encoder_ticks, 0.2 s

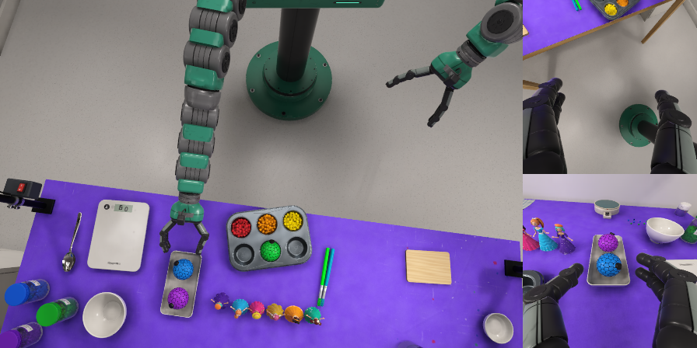R joints 0 25 8 12 -22 -2 99, 1026 -405 854, 89 -17 -42, -14 -98 11, 75, tips 0 -47 145, 12 45 146, -12 45 146. L joints 6 7 12 23 11 19 29, 646 228 1027, 32 -45 -84, -65 -75 15, 126, tips 0 75 145, 12 -74 147, -12 -74 147. Camera 1014 -174 1777, -22 0 -97, 0 100 0
2050,2328,2143,2184,1793,2021,3170,75,0,-47,145,12,45,146,-12,45,146,2118,2127,2184,2307,2175,2260,2376,126,0,75,145,12,-74,147,-12,-74,147

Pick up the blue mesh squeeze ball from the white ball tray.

2101,2350,2102,2160,1802,2030,3205,75,0,-47,145,12,45,147,-12,45,147,2119,2127,2185,2306,2175,2261,2374,126,0,75,145,12,-74,147,-12,-74,147
